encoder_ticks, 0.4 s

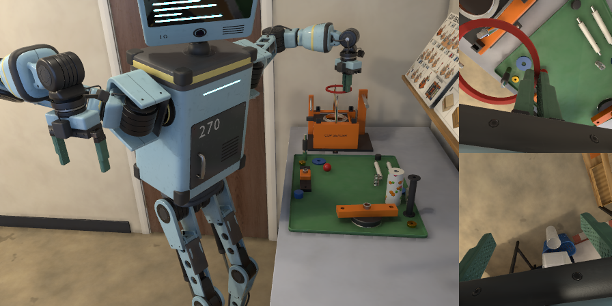R joints 71 137 -40 128 -54 98 -102, 126 -498 1234, 0 1 -100, 97 26 1, 110. L joints 79 115 -68 98 -80 91 51, 205 668 1101, 1 -2 -100, 91 -41 1, 6. Torso joints 507. Base. Camera 933 -906 1627, -60 67 -43, 76 64 -7
2857,3611,1597,3510,1428,3160,890,110,2941,3351,1272,3166,1141,3078,2632,6,507,0,0,2048

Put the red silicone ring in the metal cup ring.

2856,3610,1597,3510,1427,3160,891,110,2928,3333,1309,2943,1119,3137,2583,0,507,0,0,2048
